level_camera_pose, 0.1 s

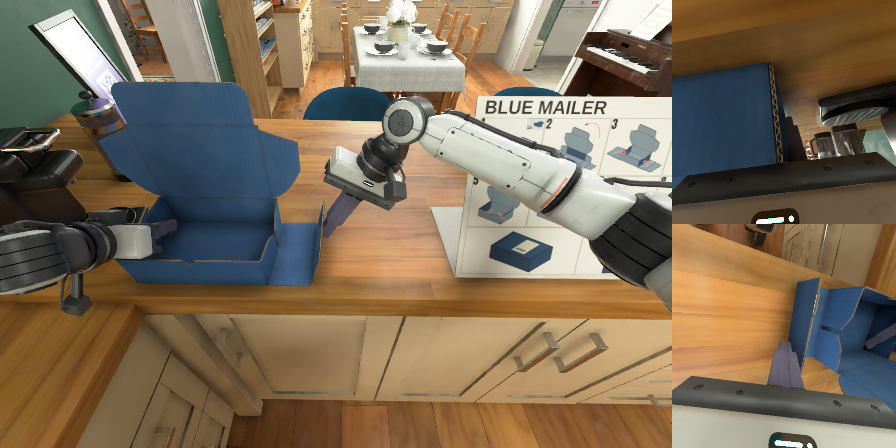R -20 402 388, -48 88 2, -88 -48 2, 0. L -349 405 402, 1 59 81, -100 -1 2, 9. Base. Head 0 45. Camera 427, 0 71 71, 100 0 0
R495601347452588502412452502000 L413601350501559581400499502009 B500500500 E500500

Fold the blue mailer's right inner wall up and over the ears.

R493597347446584507416446498030 L413603351501556583400500501000
